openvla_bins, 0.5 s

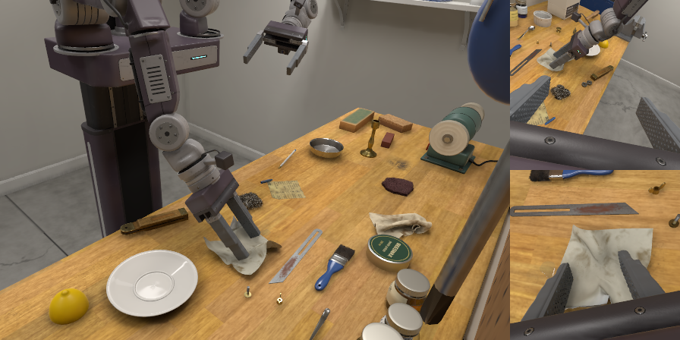R -16 143 719, 53 82 23, -32 45 -83, 60. L 34 -277 935, -42 75 -50, -91 -32 28, 110. Camera 1395, 6 -87 -49

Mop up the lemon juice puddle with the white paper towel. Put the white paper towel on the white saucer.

151 121 143 128 128 128 138 128 128 128 128 128 128 255
